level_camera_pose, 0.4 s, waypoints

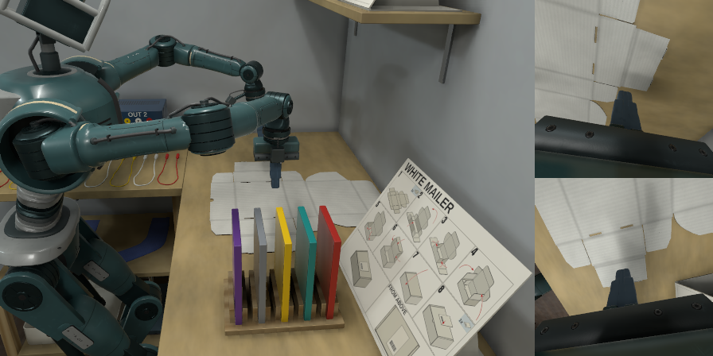R 30 517 1028, 1 100 1, 99 -1 10, 0. L -13 522 1402, 15 99 0, -11 1 99, 0. Base. Camera 664, 1 44 90, 100 -2 0
R508629507501600501599499510000 L497630601515599500489501599000 B500500500

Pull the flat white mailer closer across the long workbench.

R518646504 L508647603515599500489502599001
